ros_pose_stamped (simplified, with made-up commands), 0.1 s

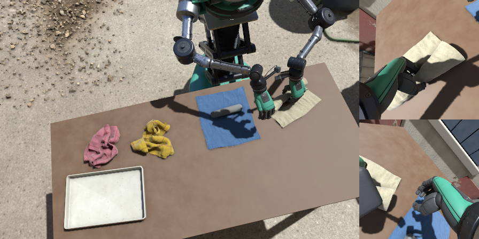R 616 -16 905, 0 0 -100, 97 25 -1, 24, tips 15 27 124, 21 66 125, 4 66 125, -13 67 122, -27 69 109. L 529 149 823, -28 -10 -95, -91 -28 30, 17, tips 17 -28 124, 21 -62 125, 4 -60 125, -12 -59 122, -28 -58 110. Base. Camera 1146 -445 2154, -42 3 -91, 21 97 -7
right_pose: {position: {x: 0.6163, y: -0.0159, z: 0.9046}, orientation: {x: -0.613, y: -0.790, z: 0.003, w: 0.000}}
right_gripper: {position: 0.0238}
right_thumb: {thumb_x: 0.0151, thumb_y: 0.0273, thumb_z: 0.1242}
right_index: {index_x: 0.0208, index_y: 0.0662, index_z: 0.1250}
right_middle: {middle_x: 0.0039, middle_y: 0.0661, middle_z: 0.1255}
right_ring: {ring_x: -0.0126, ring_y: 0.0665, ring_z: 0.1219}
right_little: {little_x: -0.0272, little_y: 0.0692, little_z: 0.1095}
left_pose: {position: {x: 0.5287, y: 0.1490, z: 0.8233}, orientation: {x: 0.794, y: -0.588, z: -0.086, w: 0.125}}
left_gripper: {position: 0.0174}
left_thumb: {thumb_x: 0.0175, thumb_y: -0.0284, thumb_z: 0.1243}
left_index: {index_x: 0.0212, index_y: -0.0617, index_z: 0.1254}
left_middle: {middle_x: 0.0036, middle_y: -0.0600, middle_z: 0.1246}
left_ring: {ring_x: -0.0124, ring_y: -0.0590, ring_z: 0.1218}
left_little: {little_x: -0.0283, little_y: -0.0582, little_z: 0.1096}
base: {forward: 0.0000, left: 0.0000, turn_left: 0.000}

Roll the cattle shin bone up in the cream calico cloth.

right_pose: {position: {x: 0.6162, y: -0.0158, z: 0.9045}, orientation: {x: -0.613, y: -0.790, z: 0.003, w: 0.001}}
right_gripper: {position: 0.0242}
right_thumb: {thumb_x: 0.0150, thumb_y: 0.0266, thumb_z: 0.1244}
right_index: {index_x: 0.0207, index_y: 0.0670, index_z: 0.1249}
right_middle: {middle_x: 0.0037, middle_y: 0.0669, middle_z: 0.1256}
right_ring: {ring_x: -0.0126, ring_y: 0.0666, ring_z: 0.1219}
right_little: {little_x: -0.0277, little_y: 0.0685, little_z: 0.1098}
left_pose: {position: {x: 0.5330, y: 0.1502, z: 0.8237}, orientation: {x: 0.784, y: -0.581, z: -0.123, w: 0.184}}
left_gripper: {position: 0.0033}
left_thumb: {thumb_x: 0.0155, thumb_y: -0.0375, thumb_z: 0.1223}
left_index: {index_x: 0.0204, index_y: -0.0557, index_z: 0.1245}
left_middle: {middle_x: 0.0037, middle_y: -0.0589, middle_z: 0.1246}
left_ring: {ring_x: -0.0124, ring_y: -0.0571, ring_z: 0.1208}
left_little: {little_x: -0.0279, little_y: -0.0576, little_z: 0.1093}
base: {forward: -0.0001, left: 0.0000, turn_left: 0.000}
